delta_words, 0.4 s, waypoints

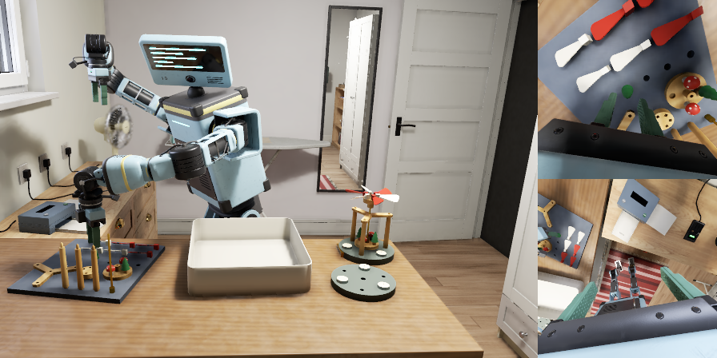R -646 176 1701, 0 100 0, -58 0 82, 110. L -539 582 1290, 0 100 0, 64 1 -77, 37. Base. Camera 666, 1 27 96, 100 -3 0

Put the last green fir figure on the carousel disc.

R right 0 L left 1 down 52 tipaway 0 B500500500
